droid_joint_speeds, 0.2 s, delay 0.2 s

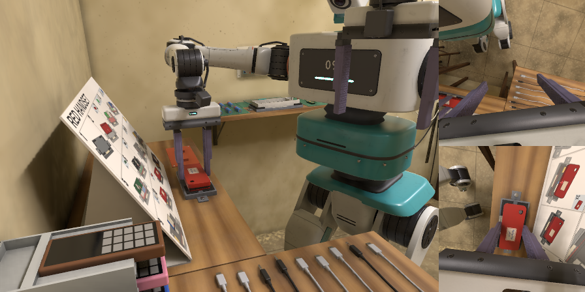R joints 100 45 -95 110 -84 88 -2, 431 -183 35, 2 0 -100, 92 -39 2, 53. L joints 134 48 -92 121 131 -100 76, 293 179 219, 0 0 -100, 0 100 0, 128. Torso joints 284. Base. Camera 819 423 358, -58 -74 -34, -78 62 -4

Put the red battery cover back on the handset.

[-0.01, 0.01, -0.01, 0.00, -0.01, -0.01, 0.00, 0.66, 0.00, 0.00, 0.00, 0.00, 0.00, 0.00, 0.00, 0.00, 0.000, 0.000, 0.000, 0.00]
